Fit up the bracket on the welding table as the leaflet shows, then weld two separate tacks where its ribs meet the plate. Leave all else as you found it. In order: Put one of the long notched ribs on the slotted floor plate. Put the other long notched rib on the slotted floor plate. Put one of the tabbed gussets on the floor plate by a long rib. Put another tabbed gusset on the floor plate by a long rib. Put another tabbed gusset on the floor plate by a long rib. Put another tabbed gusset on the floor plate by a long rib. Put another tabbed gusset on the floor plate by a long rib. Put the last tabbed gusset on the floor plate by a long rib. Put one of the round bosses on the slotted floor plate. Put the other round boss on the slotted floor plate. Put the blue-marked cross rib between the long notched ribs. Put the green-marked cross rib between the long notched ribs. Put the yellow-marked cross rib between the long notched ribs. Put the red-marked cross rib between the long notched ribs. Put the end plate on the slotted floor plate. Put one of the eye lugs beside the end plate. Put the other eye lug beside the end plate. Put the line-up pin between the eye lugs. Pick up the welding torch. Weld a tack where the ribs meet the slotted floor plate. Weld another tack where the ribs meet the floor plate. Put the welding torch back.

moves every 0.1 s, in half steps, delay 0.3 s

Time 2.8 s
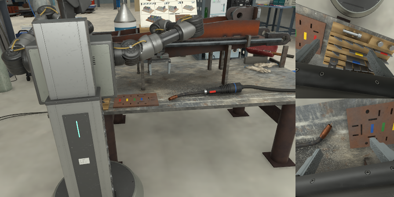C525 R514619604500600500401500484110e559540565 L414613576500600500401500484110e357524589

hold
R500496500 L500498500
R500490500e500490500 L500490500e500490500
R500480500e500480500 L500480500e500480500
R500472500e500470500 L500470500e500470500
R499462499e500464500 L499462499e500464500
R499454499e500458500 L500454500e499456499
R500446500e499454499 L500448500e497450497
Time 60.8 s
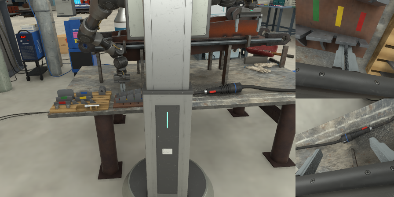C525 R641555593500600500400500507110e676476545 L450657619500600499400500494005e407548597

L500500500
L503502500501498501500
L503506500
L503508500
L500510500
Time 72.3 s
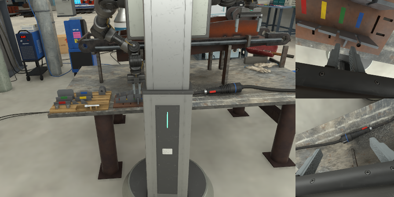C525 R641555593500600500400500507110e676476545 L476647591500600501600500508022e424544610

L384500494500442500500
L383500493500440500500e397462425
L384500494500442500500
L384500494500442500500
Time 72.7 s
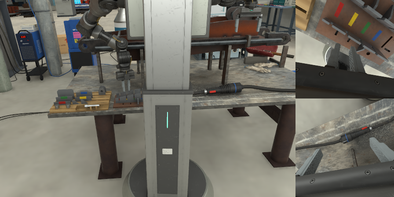C525 R641554593500600500400500507110e676476545 L456641591500600500591500541022e403538601

L381502494500442500500
L384512494500442500500
L383520496500442500500
L384524494500442500500e467478448
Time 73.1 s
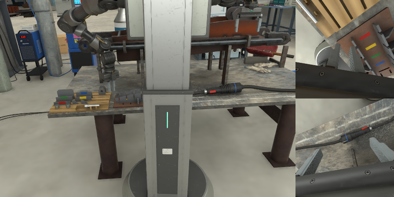C525 R641555593500600500400500507110e676476545 L432641589500600500566500575022e383531585

L384524494501442501500
L394524496500448500500
L408524496500454500500
L435522497500466500500
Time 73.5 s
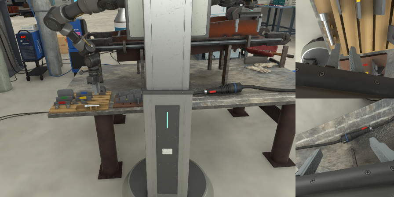C525 R641554593500600500400500507110e676476545 L408645588500600500530500595022e373525571

L459520499501480501500
L482512499501492501500
hold
L500500500500500500500
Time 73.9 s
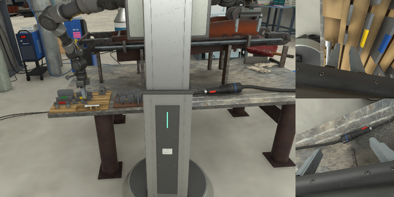C525 R641554593500600500400500507110e676476545 L389649588500600500497500600022e371524566

hold
hold
L500510500
L501520499500498500500
L503528500
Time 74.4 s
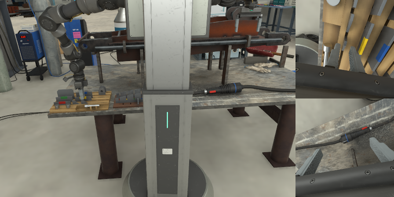C525 R641554593500600500400500507110e676476545 L387651588500600500494500600022e371525565

L501532501
L500528500
L500520500500500500478
L499512499
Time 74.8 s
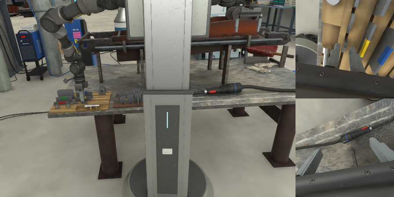C525 R641554593500600500400500507110e676476545 L387655588500600500493500600022e372528567

L500506500
hold
hold
hold
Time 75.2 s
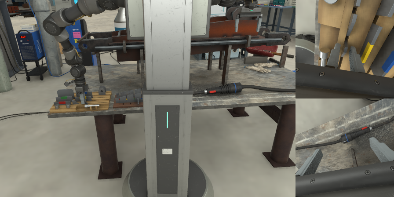C525 R641554593500600500400500507110e676476545 L387659588500600500493500600020e374531568

hold
L500484500
L503462500
L507436501500504500500
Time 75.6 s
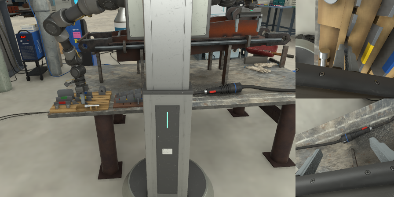C525 R641554593500600500400500507110e676476545 L387659588500600500493500600005e374531568

L517420500500510500500
L540432500500524500500e484458490
L562458500500538500500e499480510
L585482503499550499500e513506530
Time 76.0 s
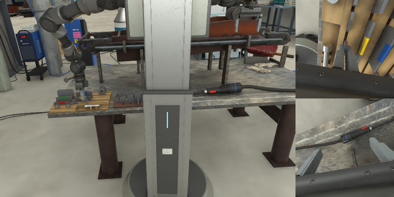C525 R641554593500600500400500507110e676476545 L388650588500600500495500600005e371526566

L596494503499556499500e521518541
L600500504500558500500
L599500503500558500500
L600500501500558500500
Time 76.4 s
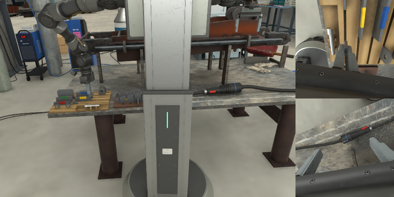C525 R641555593500600500400500507110e676476545 L402642588500600500523500597005e370521567

L602498503500558500500
L602500503500558500500e557534571
L602500503500558500500e565532573
L602500503500558500500e574532573
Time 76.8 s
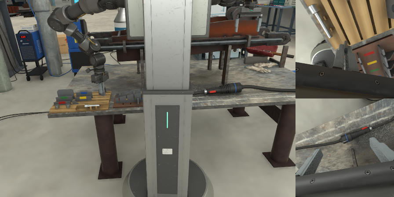C525 R641554593500600500400500507110e676476545 L422642589500600500560500580005e377527577

L602498503500560500500
L596500503500558500500
L593500503500554500500
L579500503500546500500
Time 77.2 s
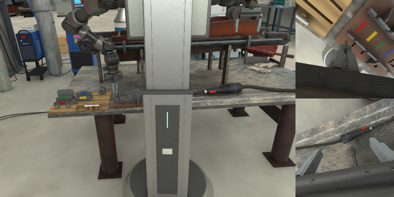C525 R641554593500600500400500507110e676476545 L443642589500600500588500548005e390534591

L561502501500534500500
L537516500500522500500
L517534500500510500500
L504554501e516528493
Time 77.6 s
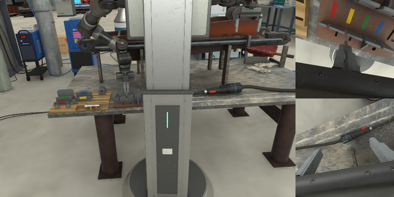C525 R641555593500600500400500507110e676476545 L459643589500600500599500517005e407540603

L500564506
L499554507
L499534504
L500514503
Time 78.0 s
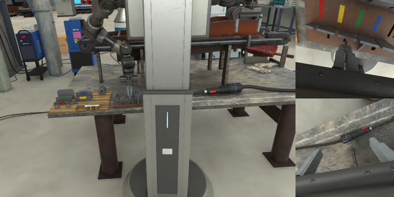C525 R641555593500600500400500507110e676476545 L464649590500600500600500507005e413545605

hold
hold
L500500500
L501502499
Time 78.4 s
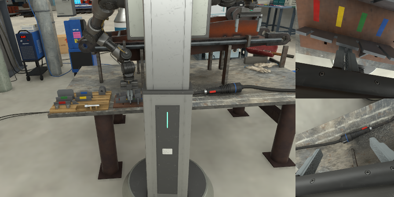C525 R641554593500600500400500507110e676476545 L464657591500600500600500507005e415549603

L501504499
L501508499
L500510500
L500510500
L500510500
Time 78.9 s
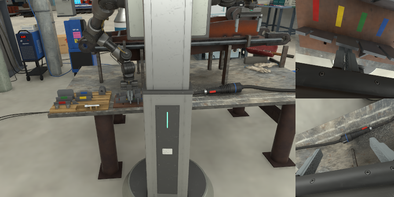C525 R641555593500600500400500507110e676476545 L464658591500600500600500507005e415549603

L500510500
L500510500
hold
hold
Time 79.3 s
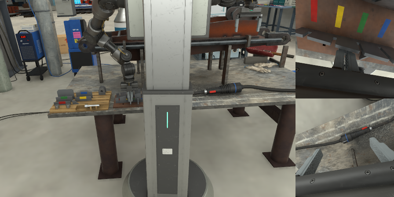C525 R641555593500600500400500507110e676476545 L464660591500600500600500507005e416551602

L500502500500500500517
hold
hold
hold
hold
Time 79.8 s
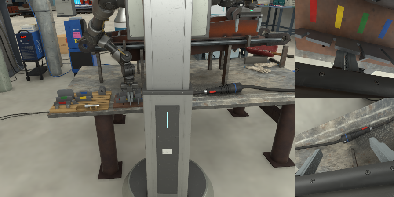C525 R641555593500600500400500507110e676476545 L464661591500600500600500507005e416551602

hold
L499496499
L499482499
L500462500
L501434501
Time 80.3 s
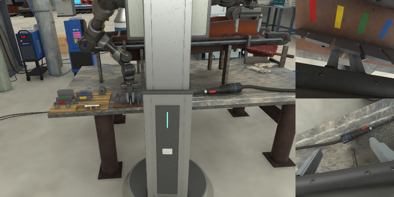C525 R641555593500600500400500507110e676476545 L465661591500600500600500507022e416551602

L499416501
L484428499499494501500e476452516
L466454497497484500500e463462500
L434480496499468501500e435472472
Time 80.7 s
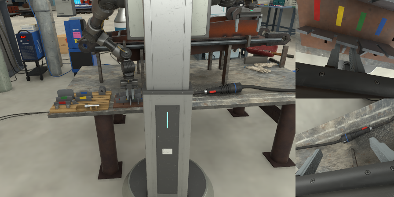C525 R641554593500600500400500507110e676476545 L465654591500600500600500507022e414547603

L405494496500454500500e409472446
L385500493500444500500e397466428
L377502493500440500500e398462418
L377500493500440500500e408460414
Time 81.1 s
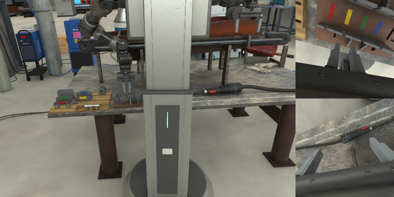C525 R641555593500600500400500507110e676476545 L458643590500600500598500518022e406539603

L377500493500440500500e418458415
L376500495500440500500e431458419
L377500493500440500500e443462424
L377502493500440500500e453462431
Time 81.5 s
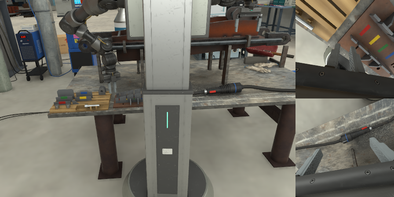C525 R641554593500600500400500507110e676476545 L437643589500600500586500552022e385532587

L377506493501440501500e465470439
L376512495501438501500e474478452
L378520495500440500500
L385526493500444500500
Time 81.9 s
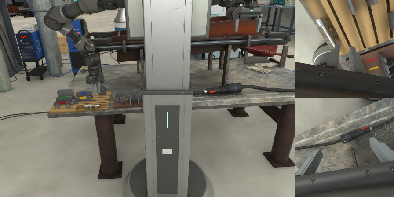C525 R641554593500600500400500507110e676476545 L408643588500600499552500586022e373524572

L400526496500452500500
L429522497501466501500
L456518499501480501500
L482512499500490500500
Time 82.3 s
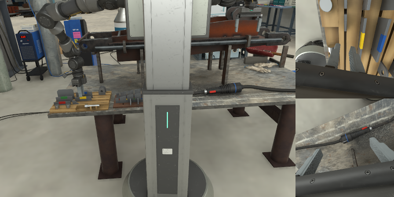C525 R641555593500600500400500507110e676476545 L386646587500600500516500599022e369521563

L494504500
hold
hold
hold
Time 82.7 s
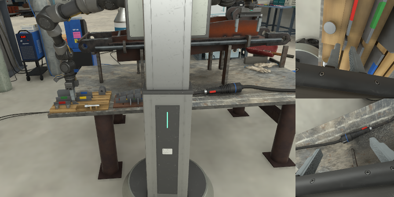C525 R641554593500600500400500507110e676476545 L373651587500600500494500600022e369523563

L500510500
L501520501500500503500
L501530501
L501532501
L500528500
